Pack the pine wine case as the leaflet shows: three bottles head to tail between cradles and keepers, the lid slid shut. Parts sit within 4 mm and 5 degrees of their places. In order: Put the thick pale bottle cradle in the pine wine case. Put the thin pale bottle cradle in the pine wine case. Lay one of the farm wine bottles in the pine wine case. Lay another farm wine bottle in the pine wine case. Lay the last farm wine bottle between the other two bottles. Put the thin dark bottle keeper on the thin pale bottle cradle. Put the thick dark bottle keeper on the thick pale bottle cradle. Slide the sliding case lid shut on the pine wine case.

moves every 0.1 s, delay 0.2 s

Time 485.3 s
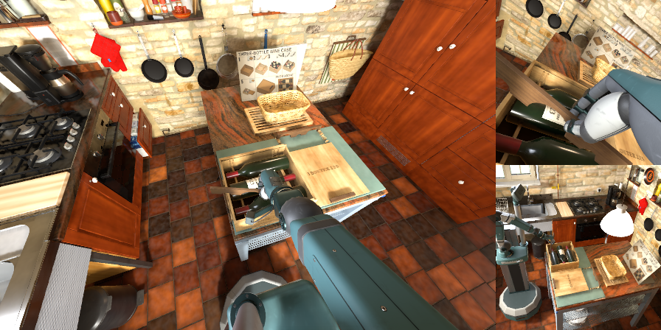C555 R512620312483597515496484599003t516538624i520556626m504555625e542528203 E575555

B473501491
B480500495
B488500497
B495500497
B493500487
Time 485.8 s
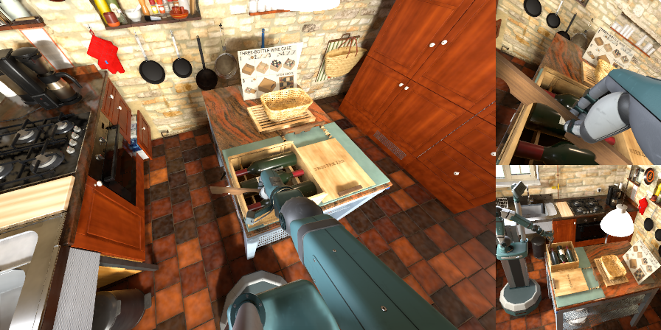C555 R512620312483597515496484599003t516538624i520556626m504555625e543528203 E575555

B483501471
R498499499 B475501459
B475501461
B481501471
B491500486
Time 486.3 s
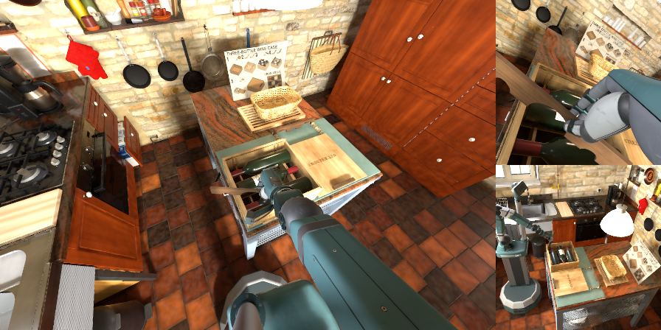C555 R512620312483597515496484599003t516538624i520556626m504555625e543528203 E575555

R501500500
hold
hold
hold
hold
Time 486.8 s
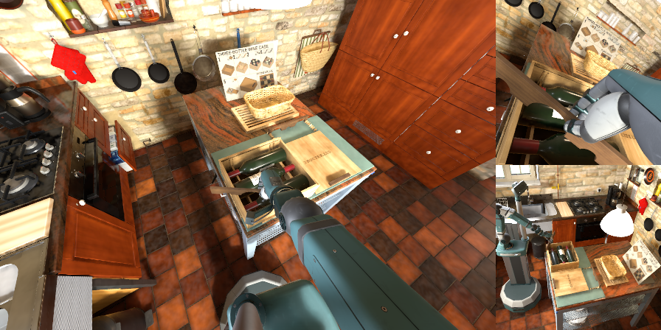C555 R512620312483597515496484599003t516538624i520556626m504555625e542528203 E575555

B497500496
B493500489
B488500480
B483500473
B478501466
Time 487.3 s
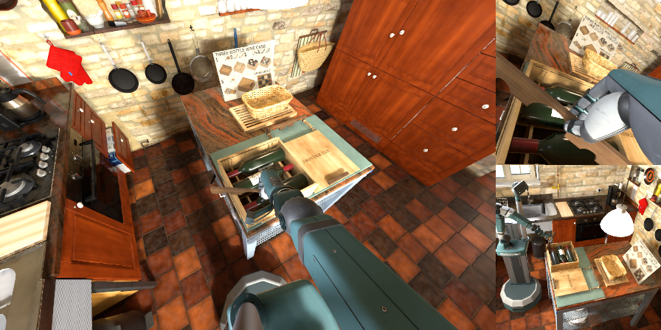C555 R512620312483597515496484599003t516538624i520556626m504555625e542528202 E575555

R500500500 B473501459
B469501454
B466501448
R501499500 B463502441
B460502435
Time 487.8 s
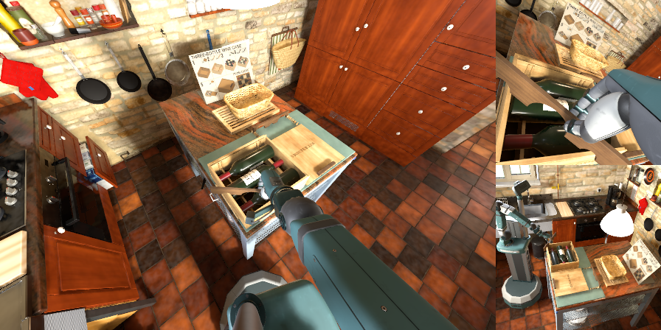C555 R512620312483597515496484599003t516538624i520556626m504555625e542528203 E575555

B456503432
B453503428
B451503425
B450504422
B449504419
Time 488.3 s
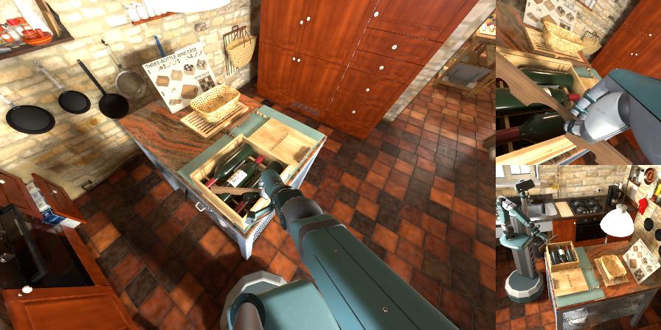C555 R512620312483597515496484599003t516538624i520556626m504555625e542528203 E575555

R501500500 B448504419
B448504419
B448504419
B448504420
B449504422
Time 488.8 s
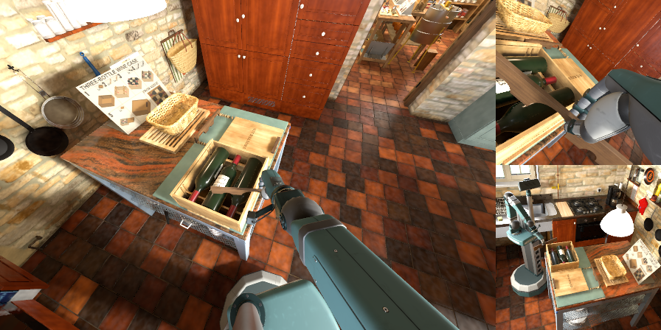C555 R513620312483597515496484599003t516538624i520556626m504555625e542528203 E575555

B451504423
B453504427
B455504431
B458503437
R500500500 B461503442
